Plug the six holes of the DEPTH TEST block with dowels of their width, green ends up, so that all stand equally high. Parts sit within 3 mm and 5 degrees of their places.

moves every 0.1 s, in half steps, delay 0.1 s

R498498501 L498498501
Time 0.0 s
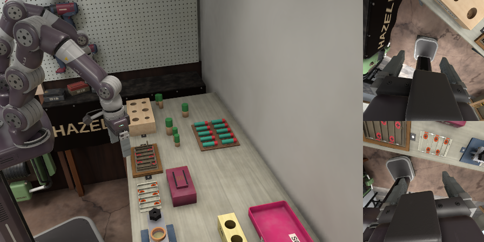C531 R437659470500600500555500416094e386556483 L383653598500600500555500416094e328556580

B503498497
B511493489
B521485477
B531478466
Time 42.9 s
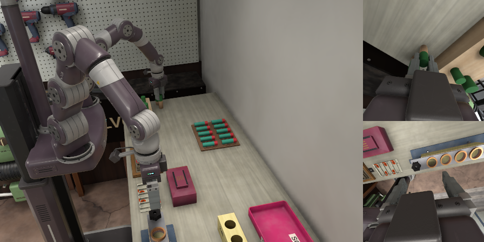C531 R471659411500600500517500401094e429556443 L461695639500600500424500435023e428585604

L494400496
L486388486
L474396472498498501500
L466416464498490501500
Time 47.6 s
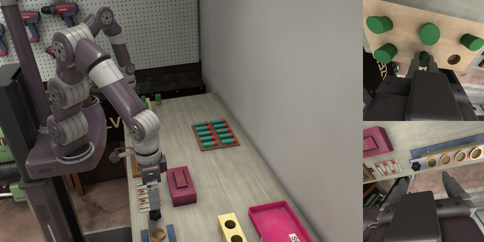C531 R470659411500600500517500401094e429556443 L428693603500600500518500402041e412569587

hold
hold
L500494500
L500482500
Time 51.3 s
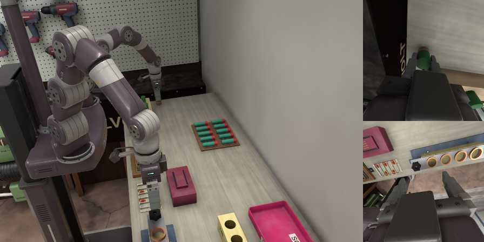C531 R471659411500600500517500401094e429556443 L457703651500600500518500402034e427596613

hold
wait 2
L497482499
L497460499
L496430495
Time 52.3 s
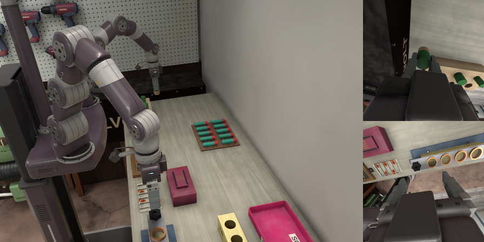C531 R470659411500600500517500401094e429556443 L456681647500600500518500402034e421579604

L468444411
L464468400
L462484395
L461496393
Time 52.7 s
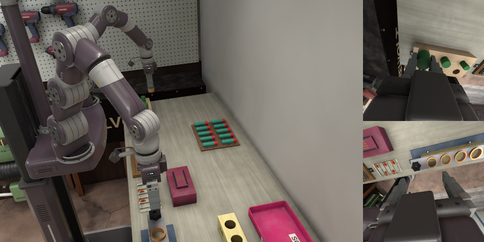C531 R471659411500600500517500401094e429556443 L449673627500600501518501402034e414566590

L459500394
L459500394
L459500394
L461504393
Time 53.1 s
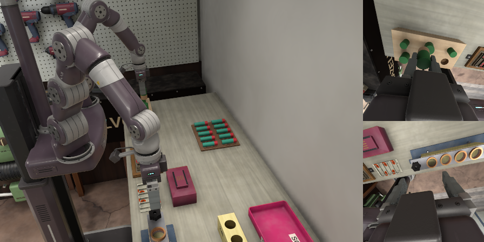C531 R471659411500600500517500401094e429556443 L441672605500600501518501402034e407560577

L462510395
L465526402
L468540416e508504477
L478546444e527508498
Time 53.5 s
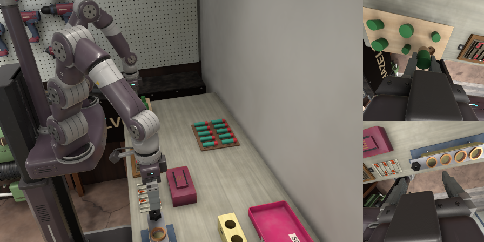C531 R470659411500600500517500401094e429556443 L434677585500600501518501402034e405558569

Re502500499 L489538472497500499500e534512510
L496524491
hold
hold
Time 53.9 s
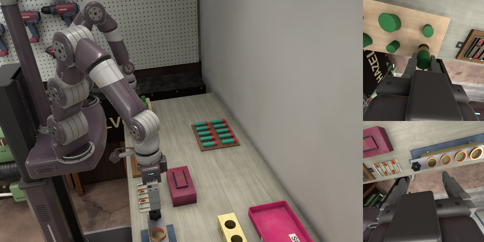C531 R471659411500600500517500401094e429556443 L433683582500600500518500402034e409560570

hold
L496504501
L498512501
L498518501
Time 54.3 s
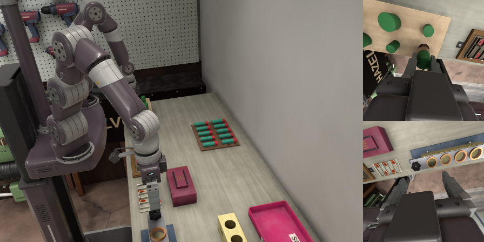C531 R470659411500600500517500401094e429556443 L432684582500600500518500402034e411561571

L498522501
L498530501
L498534501
L496542501
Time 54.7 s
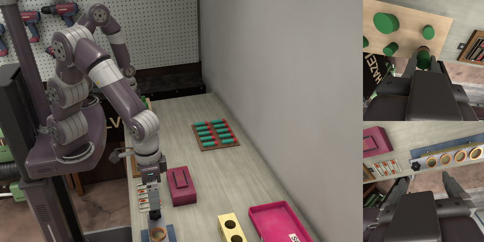C531 R470659410500600500517501401094e429556443 L433687582500600501519501402034e414563573

L494544500
L487542499
hold
hold
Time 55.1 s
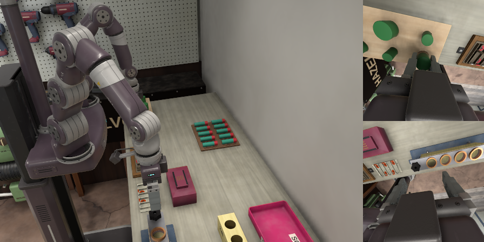C531 R471659411499600500517500401094e429556443 L436689582502600501519500402034e415564573

hold
L463520493
L458508493
L459500495
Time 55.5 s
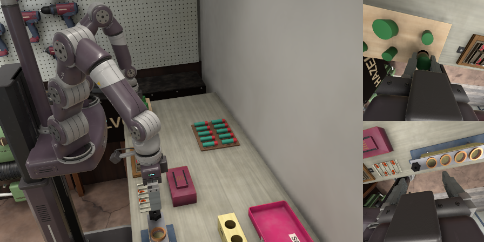C531 R471659411500600500517500401094e429556443 L433688582502600500519500402034e413563573

L467494494
L479496496
hold
hold
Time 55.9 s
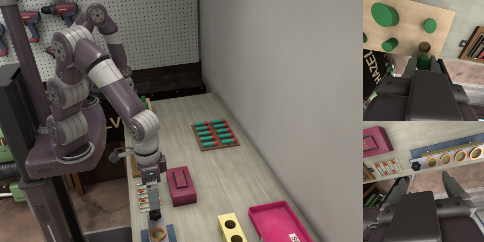C531 R470659411500600500517500401094e429556443 L430687581501600500518500402034e411562572

hold
L498488501
L503476501
L515472505
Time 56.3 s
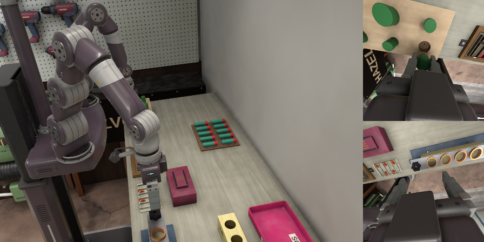C531 R470659411500600500517500401094e429556443 L430684581500600500518500402034e409561571

L524478505
L519488503
hold
hold
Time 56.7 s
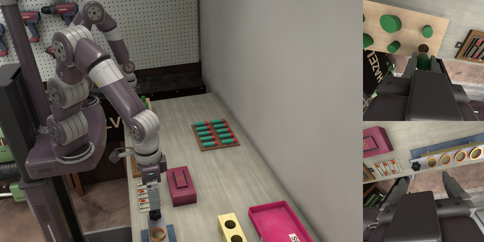C531 R471659411500600500517500401094e429556443 L434682582500600500518500402034e409559570

hold
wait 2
L499500503
hold
hold
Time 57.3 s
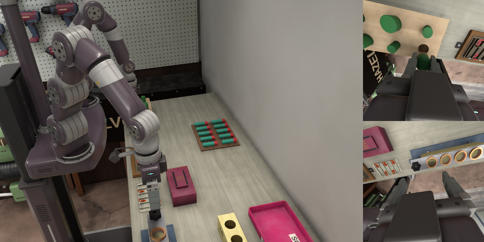C531 R470659411500600500517500401094e429556443 L433682582500600500518500402034e409560570

hold
hold
L503500503 B497500500
L510500504 B494500500
L514498503 B492500500
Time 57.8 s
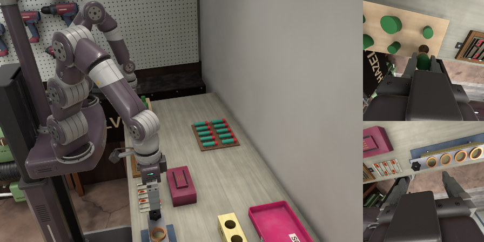C531 R470659411500600500517500401094e428556443 L434682582500600500518500402034e409560570

L516498502 B490500500
L524498505 B488500500
L528498506 B486500500
L528498506 B485500500
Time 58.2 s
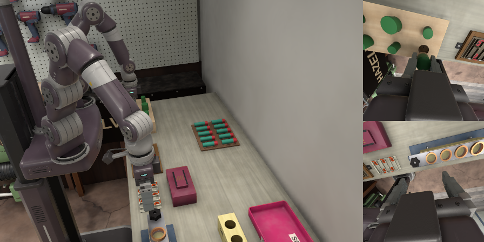C531 R465659410500600500517500401094e423556442 L434682582500600500518500402034e407561570

L528498506 B484500500
L526498507 B484500500
L526498507 B485500500
L524500505 B487500501
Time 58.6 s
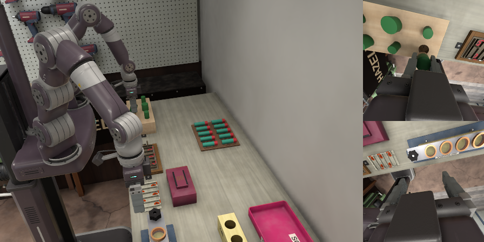C531 R458659409500600500517500401094e417556441 L434682582500600500518500402034e404562569

L524500505 B489500501
L519500505 B491500500
L514498503 B493500500
L507498501 B495500500
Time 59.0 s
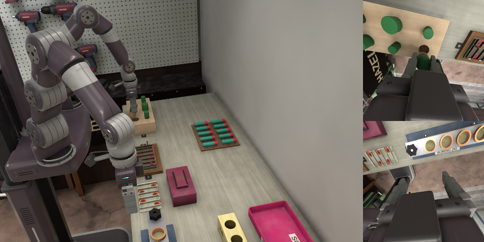C531 R454659408500600500517500401094e413556440 L434682582500600500518500402034e402563569

hold
hold
hold
L501502502504494490500
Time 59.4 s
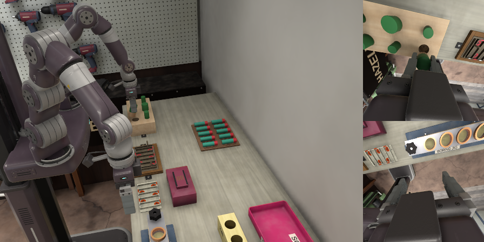C531 R454659408500600500517500401094e412556440 L434682582500600500518500402034e402563569

L503504501507486480500
L500504500508482473500
L501504502509480468500
L501506504509482468500
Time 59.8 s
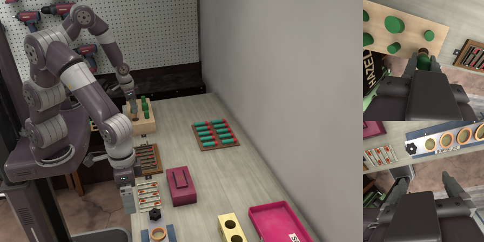C531 R454659408500600500517500401094e412556440 L435683582517598507530501405034e398562568

L503504501507486474500e494502496
L502500499502492484500
hold
L498500501
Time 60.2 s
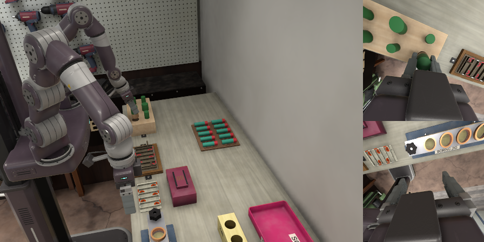C531 R454659408500600500517500401094e413556440 L435684582529595511537500407034e397563567

hold
hold
L496504501
L496508501
L496510501
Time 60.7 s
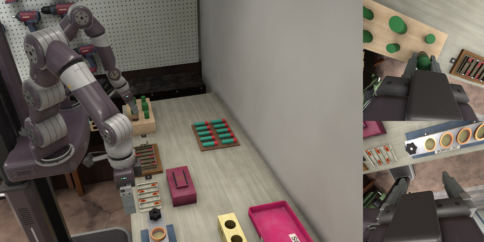C531 R454659408500600500517500401094e412556440 L435684582529595511537500407034e398563568

L496510501
L498510501
L498510501
L497510499
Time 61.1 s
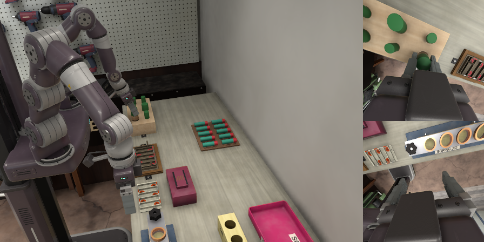C531 R454659408500600500517500401094e412556440 L435687582529595511537500407034e400565569

L497512499
L498512501
L498510501
L498508501
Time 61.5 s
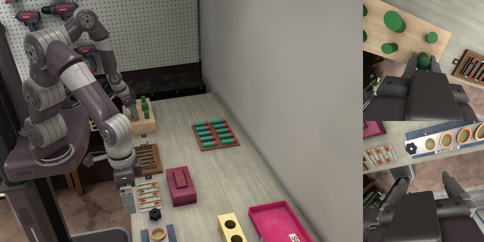C531 R454659408500600500517500401094e412556440 L435690582529595511537500407034e402567570

L498510501
L498510501
L498510501
L498510501
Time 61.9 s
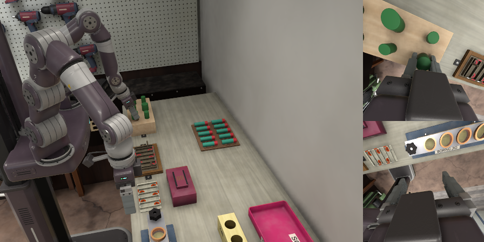C531 R454659408500600500517500401094e412556440 L435692582529595511537500407034e404569570

L498510501
hold
L498498501
hold
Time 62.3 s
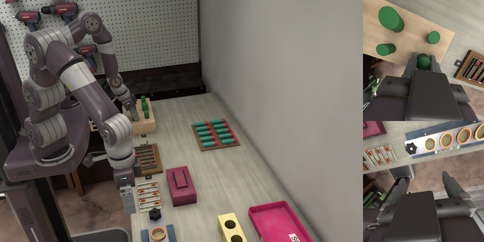C531 R454659408500600500517500401094e413556440 L435693582529595511537500407034e405570571

hold
hold
hold
hold
L498500501500500500523
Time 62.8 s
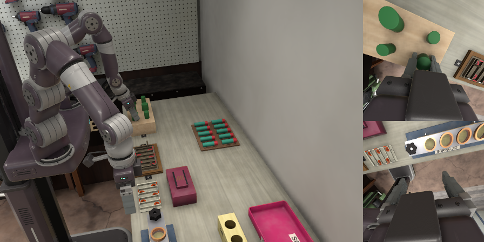C531 R454659408500600500517500401094e412556440 L435693582529595511537500407034e405570571

hold
hold
L498498501
L498496501
L498482501
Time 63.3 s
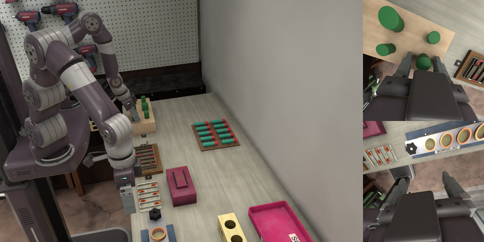C531 R454659408500600500517500401094e412556440 L435693582529595511537500407057e405570571

L498464501
L498438501501498502500
Re498500501 L500416500499498507500e447438476
Re500502500 L503412501493500516500e461438483
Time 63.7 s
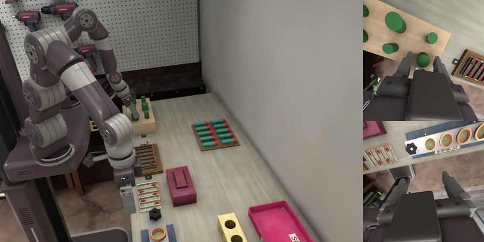C531 R454659408500600500517500401094e413556440 L435684583528595512537500407057e396561567

L505420507489500526500
L506436509491498525500
L506452504493498520500
L501472502496500512500
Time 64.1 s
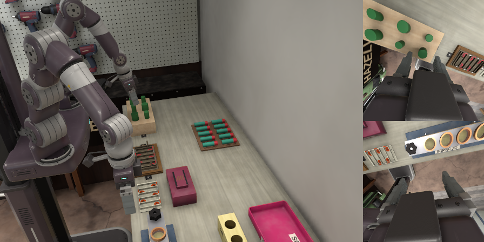C531 R454659408500600500517500401094e412556440 L436668583513599506538500407057e391554565

L499488503498500505500
hold
hold
hold
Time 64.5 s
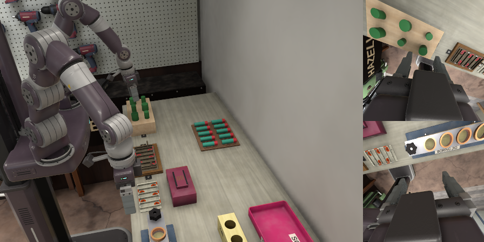C531 R454659408500600500517500401094e412556440 L437666583509599504538500407057e391554565

hold
hold
hold
hold
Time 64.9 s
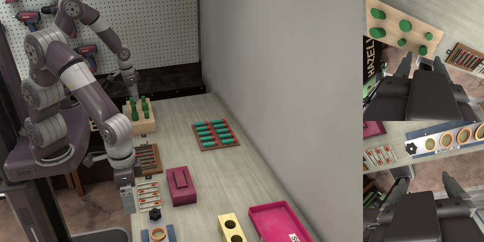C531 R454659408500600500517500401094e412556440 L437666583509599504538500407057e391554565

hold
hold
hold
hold
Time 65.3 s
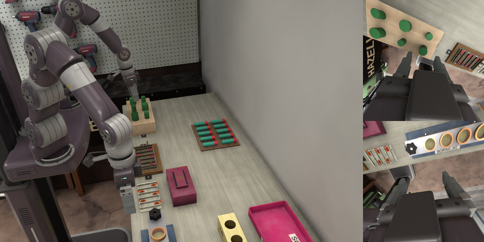C531 R454659408500600500517500401094e412556440 L437666583509599504538500407057e391554565

done
